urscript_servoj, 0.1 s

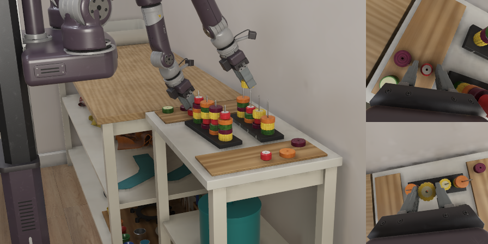R joints -27 67 -1 82 -72 14 -85, 599 29 157, 50 0 -87, 1 -100 0, 43. L joints -4 34 84 53 -153 22 -8, 460 202 39, 48 14 -86, 28 -96 0, 44. Torso joints 904. Base. Camera -131 -1592 638, 28 90 -33, 95 -31 -4
servoj([-0.4694, 1.1630, -0.0115, 1.4361, -1.2543, 0.2360, -1.4916]) # right
rq_move(139) # right
servoj([-0.0642, 0.5909, 1.4648, 0.9261, -2.6671, 0.3839, -0.1434]) # left
rq_move(135) # left
set_torso([0.904])
set_base([0.000, 0.000, 0.0000])

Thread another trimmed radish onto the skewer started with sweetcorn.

servoj([-0.4596, 1.2201, -0.0578, 1.3965, -1.1565, 0.2405, -1.6020]) # right
rq_move(147) # right
servoj([-0.0655, 0.6426, 1.4612, 0.8858, -2.6772, 0.3925, -0.1314]) # left
set_base([0.000, 0.000, 0.0004])
